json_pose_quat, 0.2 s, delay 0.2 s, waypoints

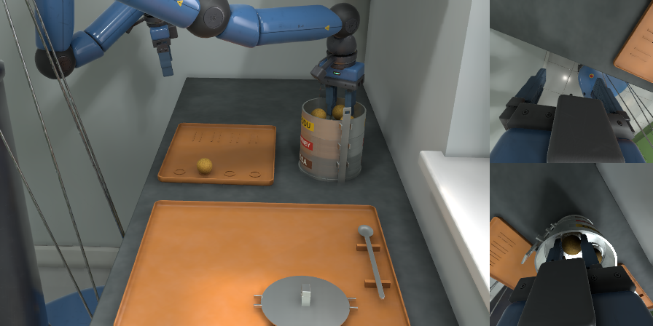R 708 -17 957, 9 11 -99, 76 -64 0, 36. L 303 356 967, 15 9 -99, 1 -100 -9, 94. Base. Camera 308 -1314 1494, 12 88 -45, 99 -13 0
{"right": {"position": [0.708, -0.017, 0.957], "rotation": [0.031, -0.905, -0.420, -0.062], "gripper": 0.036}, "left": {"position": [0.303, 0.356, 0.967], "rotation": [0.046, -0.996, 0.000, -0.073], "gripper": 0.094}, "base": [0.000, 0.000, 0.000]}

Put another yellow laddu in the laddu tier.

{"right": {"position": [0.709, -0.017, 0.951], "rotation": [0.028, -0.906, -0.418, -0.062], "gripper": 0.043}, "left": {"rotation": [0.047, -0.996, 0.001, -0.072]}}
